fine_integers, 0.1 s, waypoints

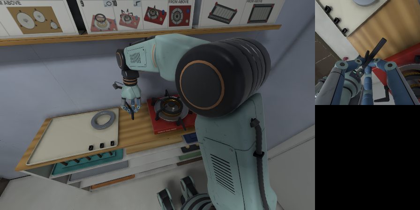R 456 152 168, -13 13 -98, 24 -96 -15, 3, tips 0 -14 146, 7 5 144, -4 5 145. Base. Head -23 45. Camera 58 179 584, 65 -27 -71, -39 -92 0
45599,15165,16802,-29718,-3707,1696,315,0,-1387,14596,703,474,14363,-428,473,14475,0,0,0,-3954,7843

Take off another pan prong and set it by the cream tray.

46211,18015,15834,-29429,-2887,2018,0,0,194,13742,-602,-383,13463,1126,-666,13283,-17,1,-1,-3935,7838
